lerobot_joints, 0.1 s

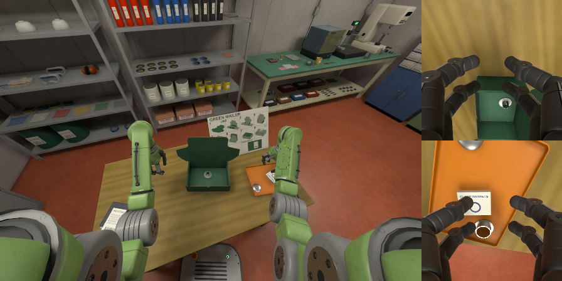R joints 17 7 44 57 129 136 79, 536 -333 116, 0 1 -100, 84 54 0, 43, tips 19 -30 147, 18 30 147, -18 30 147, -18 -30 146. L joints 10 -21 76 63 75 -165 -113, 463 264 200, 0 0 -100, 100 3 0, 29, tips 18 23 147, 18 -22 147, -18 -22 147, -18 22 146. Torso joints 796. Base. Camera 112 2 819, 65 1 -76, 2 -100 0
{"right_j1.pos": 16.9, "right_j2.pos": 6.6, "right_j3.pos": 43.6, "right_j4.pos": 56.6, "right_j5.pos": 129.2, "right_j6.pos": 136.3, "right_j7.pos": 79.3, "right_grip.pos": 34, "right_thumb_x.pos": 18.5, "right_thumb_y.pos": -29.5, "right_thumb_z.pos": 146.9, "right_index_x.pos": 18.4, "right_index_y.pos": 29.8, "right_index_z.pos": 146.6, "right_middle_x.pos": -18.4, "right_middle_y.pos": 29.7, "right_middle_z.pos": 146.6, "right_ring_x.pos": -18.4, "right_ring_y.pos": -29.9, "right_ring_z.pos": 146.4, "left_j1.pos": 9.7, "left_j2.pos": -20.5, "left_j3.pos": 76.3, "left_j4.pos": 62.6, "left_j5.pos": 74.9, "left_j6.pos": -164.9, "left_j7.pos": -113.0, "left_grip.pos": 23, "left_thumb_x.pos": 18.1, "left_thumb_y.pos": 22.7, "left_thumb_z.pos": 146.8, "left_index_x.pos": 18.4, "left_index_y.pos": -22.4, "left_index_z.pos": 146.6, "left_middle_x.pos": -18.4, "left_middle_y.pos": -22.5, "left_middle_z.pos": 146.7, "left_ring_x.pos": -18.4, "left_ring_y.pos": 22.1, "left_ring_z.pos": 146.5, "t1.pos": 795.7, "forward.pos": 0.0, "left.pos": 0.0, "turn_left.pos": 0.0}

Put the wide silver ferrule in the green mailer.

{"right_j1.pos": 21.9, "right_j2.pos": 16.2, "right_j3.pos": 35.0, "right_j4.pos": 52.5, "right_j5.pos": 133.3, "right_j6.pos": 129.7, "right_j7.pos": 87.7, "right_grip.pos": 35, "right_thumb_x.pos": 18.5, "right_thumb_y.pos": -29.5, "right_thumb_z.pos": 146.8, "right_index_x.pos": 18.4, "right_index_y.pos": 29.2, "right_index_z.pos": 146.7, "right_middle_x.pos": -18.4, "right_middle_y.pos": 29.8, "right_middle_z.pos": 146.6, "right_ring_x.pos": -18.4, "right_ring_y.pos": -30.0, "right_ring_z.pos": 146.3, "left_j1.pos": 9.7, "left_j2.pos": -20.6, "left_j3.pos": 76.4, "left_j4.pos": 62.5, "left_j5.pos": 74.9, "left_j6.pos": -165.0, "left_j7.pos": -113.0, "left_grip.pos": 23, "left_thumb_x.pos": 18.1, "left_thumb_y.pos": 22.4, "left_thumb_z.pos": 146.8, "left_index_x.pos": 18.4, "left_index_y.pos": -21.7, "left_index_z.pos": 146.4, "left_middle_x.pos": -18.4, "left_middle_y.pos": -21.9, "left_middle_z.pos": 146.7, "left_ring_x.pos": -18.4, "left_ring_y.pos": 21.8, "left_ring_z.pos": 146.5, "t1.pos": 795.7, "forward.pos": 0.0, "left.pos": 0.2, "turn_left.pos": 0.0}
